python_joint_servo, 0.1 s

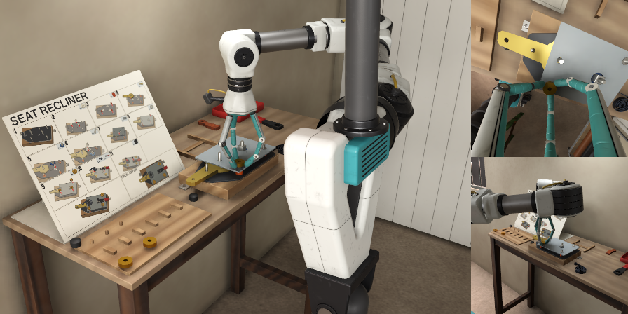R joints 122 66 -112 119 -81 88 -31, 422 -254 67, 0 -1 -100, -15 -99 1, 23, tips 0 -18 198, 17 7 199, -13 12 199. Torso joints 277. Base. Camera -307 791 708, 52 -73 -44, -81 -58 1
arm.servo_j([2.125, 1.148, -1.956, 2.071, -1.406, 1.528, -0.541])
arm.gripper.move(0.023)
arm.move_thumb(0.000, -0.018, 0.198)
arm.move_index(0.017, 0.007, 0.199)
arm.move_middle(-0.013, 0.012, 0.199)
torso.move(0.277)
base.move(0.000, 0.000, 0.000)

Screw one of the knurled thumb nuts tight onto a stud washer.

arm.servo_j([2.143, 1.149, -1.976, 2.070, -1.400, 1.516, -0.193])
arm.gripper.move(0.009)
arm.move_thumb(0.000, -0.004, 0.194)
arm.move_index(-0.004, 0.000, 0.191)
arm.move_middle(0.000, -0.005, 0.192)
